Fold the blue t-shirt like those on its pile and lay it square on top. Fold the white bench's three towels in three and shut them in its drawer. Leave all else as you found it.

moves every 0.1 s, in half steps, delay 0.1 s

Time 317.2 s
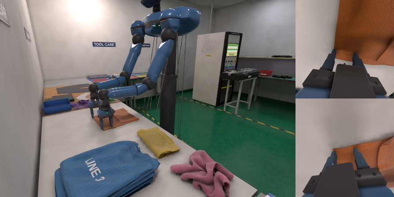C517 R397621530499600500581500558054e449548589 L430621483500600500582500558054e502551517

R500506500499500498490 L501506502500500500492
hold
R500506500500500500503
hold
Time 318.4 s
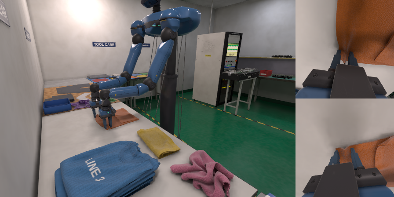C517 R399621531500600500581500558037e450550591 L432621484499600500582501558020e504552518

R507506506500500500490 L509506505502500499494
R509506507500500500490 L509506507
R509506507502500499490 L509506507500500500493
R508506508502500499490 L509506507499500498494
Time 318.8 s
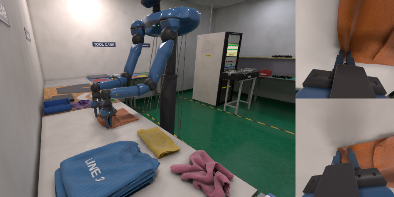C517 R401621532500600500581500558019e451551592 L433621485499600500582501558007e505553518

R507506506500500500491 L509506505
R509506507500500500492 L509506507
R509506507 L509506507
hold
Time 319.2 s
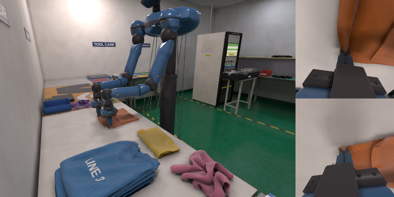C517 R402621533499600500581501558006e453552593 L435621486499600500582501558006e507554519

hold
hold
R503484503500500500500 L505484502499500503500
R507462506497500503500 L507462506498500505500
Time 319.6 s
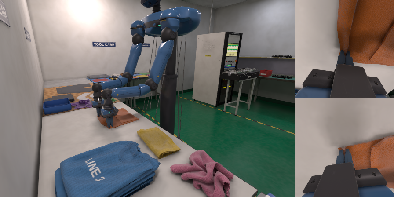C517 R402621533499600500581501558006e453552594 L435621486499600500582501558006e507554520

R509452507496500506500 L510454509496500506500
R514456512496500506500 L514454512496498506500
R514460512496500506500 L514460512496498506500
R514464513496500506500 L514464513495500504500
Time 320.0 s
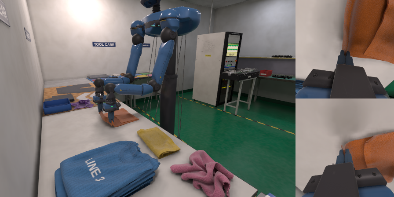C517 R405611535495600496581506558006e457554598 L437611488494600497581507558006e513556522

R520468516496500506500 L520470517495500504500
R526472521496500506500 L524472520496500506500
R533474527496500506500 L531474526496500506500
R537476532496500506500 L537476530496500506500
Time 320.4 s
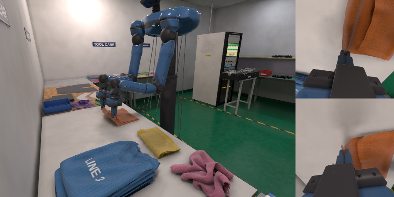C517 R410604539490599493580512558006e463557604 L442604492490599493581512558006e520558526

R540480533496500506500 L539482531496500506500
R539488531496500506500 L537490532496500506500
R537498532495500504500 L535498531496500506500
R536506533495502504500 L534504529496500506500
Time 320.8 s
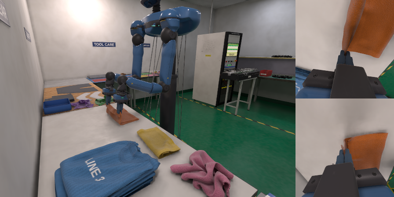C517 R418600546485598490580518558006e471560614 L451601499485598490580518558006e531560531

R537512530496500506500 L535512531496500506500
R537516530496500506500 L537516530496500506500
R533518527496500506500 L533518527494500507500
R529518522496500506500 L527518523494500507500
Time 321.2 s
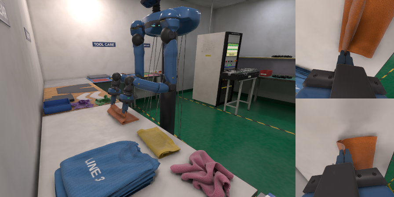C517 R427603553481597487579523557006e479560625 L459603506481597487579523557006e544560536

R524520520494500507500 L523520518496500506500
R519522518494500507500 L520522517496500506500
R516524517496500506500 L518524516496500506500
R514526513496500506500 L514528513496500506500
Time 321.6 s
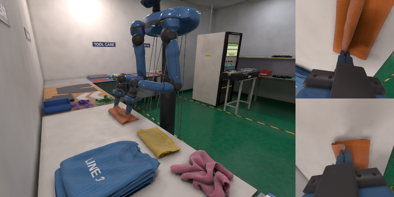C517 R432608557476596483578529556006e485559635 L464608510476596483578529556006e554559538

R514528512496500506500 L513530510496500506500
R511528511495500504500 L510530509496500506500
R504518505 L507518506
R501506502498500501500
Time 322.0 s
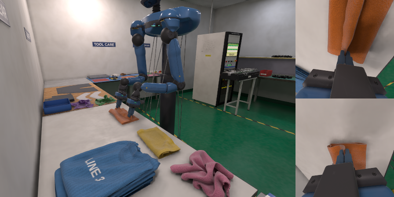C517 R434614560473594480577534555006e488558641 L466614512472594480576534555006e561557538

hold
hold
L500500500
hold
R500498500503500497511 L500498500503500497511
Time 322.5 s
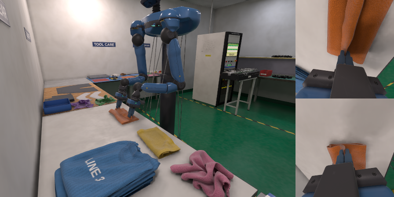C517 R434614560473594480577534555006e488558642 L466615512472594480576534555006e562557538

R500494500508500492500 L500494500507500491500
R500492500510500487527 L500492500509500485528
R500494500511500485500 L500492500509500485500
R500494500511500485524 L500494500510500487537
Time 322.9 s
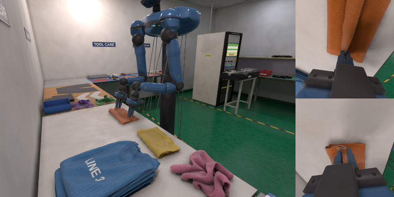C517 R434613560478596484578527556026e487559639 L466614512478596485578527556013e558558538

R503496501512500486500 L501496502512500486500
R509498505510500487500 L507498506510500487500
R515498511507500491500 L515500511506500489500
R526500520506500493500 L525500518505500491500
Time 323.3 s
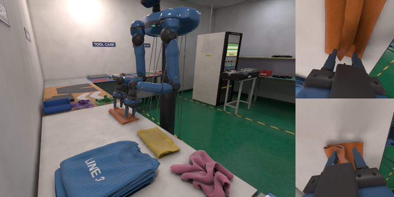C517 R435612560489599492581514558050e484560633 L467613513488599492580514558050e552559537

R537502526506500493500 L537502526506500493500
R543504530505500491500 L543504530506500493500
R544504531505500491500 L544504531506500493500
R539504529506500493500 L538502527506500493500
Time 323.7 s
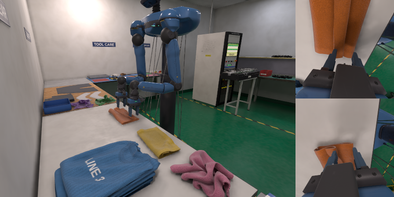C517 R443613565495600496581507558050e486559637 L474613518494600496581507558050e556558538

R528502521506500493500 L528502519505500491500
R513496514 L514496513504500494503
R501486513500500500500 L503482507502500499500
R491474515497500503500 L498466505499500503504
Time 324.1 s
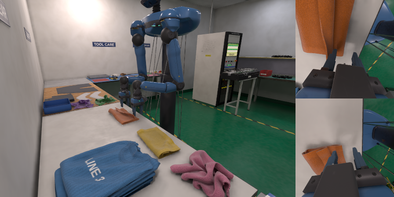C517 R449613570499600499581501558050e487558641 L481613523499600500581501559050e560558538

R483460522496500506500 L494452507497500503500
R479452528494500507500 L492450508497500503505
R476450530496500506500 L489460509497500503500
R468450531495500509500 L484476513497500503500
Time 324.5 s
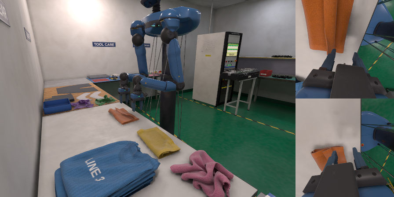C517 R446605575495600496581506558050e491557644 L480604524497600498581504559056e560558537

R462454533493502509500 L476490519497502503500
R452458536492504512500 L462498529499504503503
R438458537492504512500 L449500539
R426456540492502512500 L437500546498502501500
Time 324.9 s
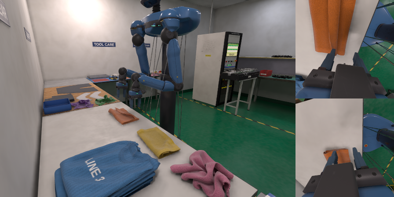C517 R437594582488599491581515556050e497556644 L474601529494600496582507557059e556559534

R416454542492502512500 L429500552497504503500
R432464535493502509500 L443500544
R468484516498502505500 L474500520
hold
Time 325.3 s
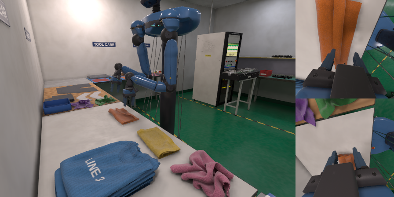C517 R421585591480597485581525554050e499557634 L460601539493600495583509555059e542560533

hold
hold
hold
L474508485504498494491
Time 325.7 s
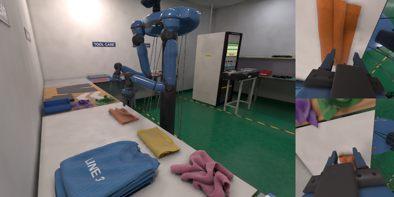C517 R421585591479597485581526553050e499557634 L460601539492600495583509555059e542560533

L450516469508498488480
L446520464508496488500
R500500500 L451520466509496490469
L460520472509496490500
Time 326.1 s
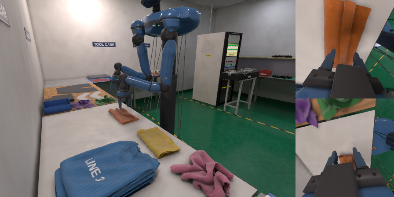C517 R420585592479597485581526553050e499557634 L452604534499600499582501557052e531560534

L468520477508498488480
L476520484508498488500
L485522491509496490500
L494524496506498493500
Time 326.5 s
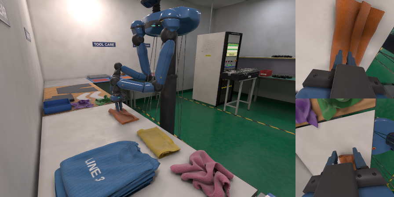C517 R421585592479597485581526553050e499557634 L444609529509599506580489559017e518558532

L497524499
L500524500
L502524499
L502526499
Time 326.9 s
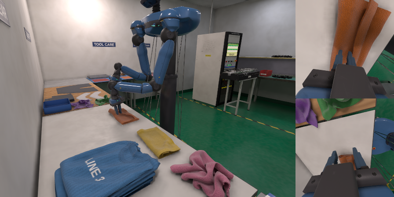C517 R421585592479597485581526553050e499557634 L443614529512599509579485559017e515558531

L500524500498500501510
L500514500
L500504500
hold
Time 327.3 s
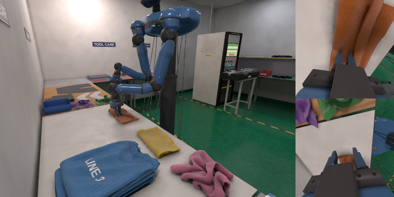C517 R421585592479597485581526553050e499557634 L443619529512599508579486559017e516558531

hold
hold
L500504500500500500512
L503504503499500503500
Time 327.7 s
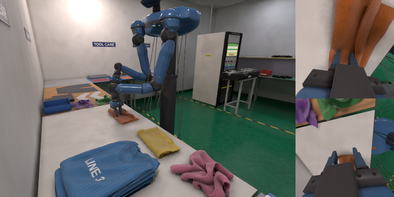C517 R421585592479597485581526553050e499557634 L443619529511599508579486559027e516558531

L507502506497500503511
L510502509499500503500
L512504508499500503511
L512504508499500503500
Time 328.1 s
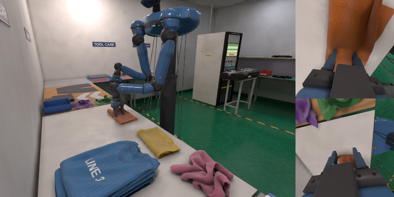C517 R421585592479597485581526553050e499557634 L444619529509599507580489559050e519558532

L512504508498500501511
L512502508500500500500
L512502508500500500510
L513504510
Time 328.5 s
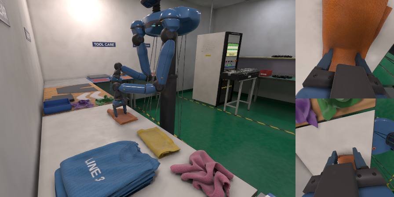C517 R421585592479597485581526553050e499557634 L446618531506600505580492560071e522559533

L512502508500500500511
L512502508
L512502508
L512502508
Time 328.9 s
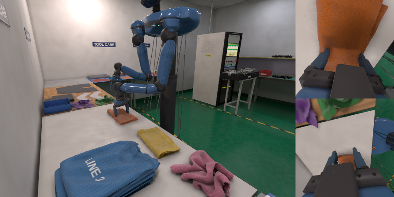C517 R421585592479597485581526553050e499557634 L448618533505600505580493560092e525560533

L512502508
hold
L506502504
hold
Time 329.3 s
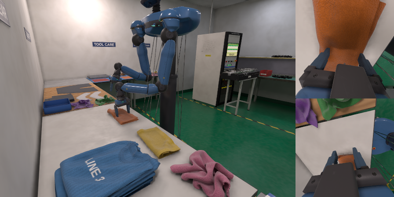C517 R421585592479597485581526553050e499557634 L450618534505600505580493560092e527560533

L503502501
hold
hold
R498502496502498499503 L504482498500500500492
R495504493501498497507 L507460495500500500490
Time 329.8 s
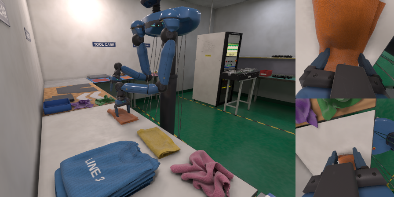C517 R421585592479597485581525554050e499557634 L450618534505600505580493560092e527560533

R496506491503498497500 L507454491501500497490
R500508489503496497503 L509456485499498498500
R499508487503496497500 L512456477497488503495
R501508487503498497500 L519456468497476508491
